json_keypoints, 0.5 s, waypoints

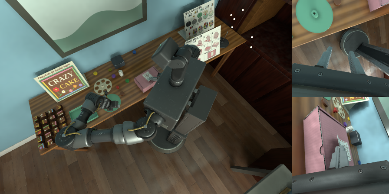R 336 -245 103, 91 27 -33, 38 -18 91, 0. L 416 187 246, 0 -26 -97, -87 -48 13, 45. Base. Camera -24 345 1219, 25 -32 -91, -86 -51 -6
{"right": {"points": [226.7, -276.8, 141.7, 331.7, -242.9, 93.4, 339.4, -246.4, 111.8]}, "left": {"points": [416.7, 218.0, 362.3, 388.4, 171.4, 250.7, 444.5, 202.1, 242.3]}, "base": [0.0, 0.0, 0.000]}

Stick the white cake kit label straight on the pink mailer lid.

{"right": {"points": [227.7, -277.7, 144.1, 330.1, -242.6, 89.6, 343.0, -248.6, 120.7]}, "left": {"points": [416.8, 217.9, 362.2, 388.4, 171.3, 250.6, 444.6, 202.0, 242.2]}}
